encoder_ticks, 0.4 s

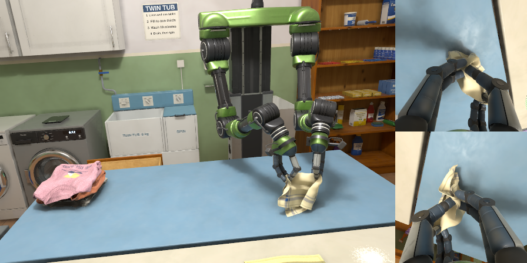R joints -14 15 104 14 -75 163, 602 -61 975, 8 6 -99, -84 -54 -10, 0, tips 0 -16 143, 12 -3 145, -12 -2 143. L joints -15 16 103 13 -75 164, 603 54 976, 9 -5 -99, 84 -54 10, 0, tips 0 14 143, 12 2 145, -12 1 144. Torso joints 668. Base. Camera 1482 -430 1458, -95 7 -31, 9 99 -6
1890,2224,3226,2206,1194,3903,0,0,-16,143,12,-3,145,-12,-2,143,1877,2227,3224,2194,1199,3910,0,0,14,143,12,2,145,-12,1,144,668,0,0,2048

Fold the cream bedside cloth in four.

1872,2137,3288,2190,1257,3900,0,0,5,132,12,-20,135,-12,-16,135,1860,2139,3286,2177,1262,3913,0,0,-8,132,12,20,134,-12,16,135,668,0,0,2048
